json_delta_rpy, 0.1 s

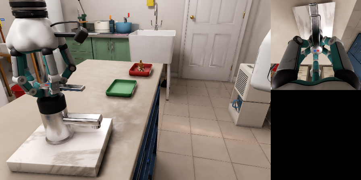R 529 341 170, 0 0 -100, 44 90 0, 29, tips 0 -23 145, 24 -7 145, 14 18 145, -13 17 145, -19 -6 145. Base. Camera 150 504 333, 56 -71 -43, -79 -61 -1

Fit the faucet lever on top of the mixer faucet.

{"arm": {"position": {"x": -0.9, "y": -0.4, "z": -2.4}, "rotation": {"roll": 0.1, "pitch": -0.1, "yaw": 0.0}, "grip": 0.09}}
